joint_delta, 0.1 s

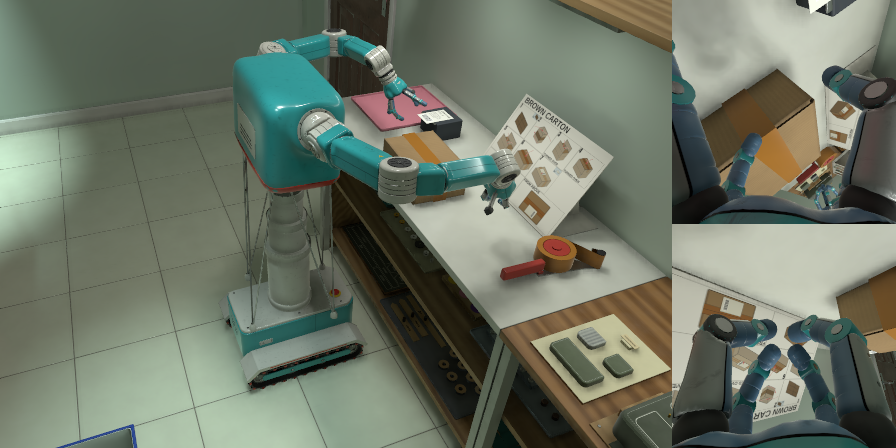R joints 24 98 -25 88 -53 62 89, 467 -516 150, 41 43 -81, -1 88 47, 17, tips 0 -17 120, 14 0 119, 0 14 119, -13 0 119. L joints 79 43 -61 116 63 -75 -69, 474 35 150, 44 -37 -82, 86 42 28, 73, tips 0 47 123, 96 0 109, 0 -39 123, -96 0 108. Torso joints 372. Base. Camera -514 -1600 1112, 32 72 -61, 92 -39 2

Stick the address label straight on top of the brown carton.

R539456510526506548446510t500496503i508500504m500508504r492500504 L532493436539385437510482t500492500i500500501m500512500r501500500 B500500500
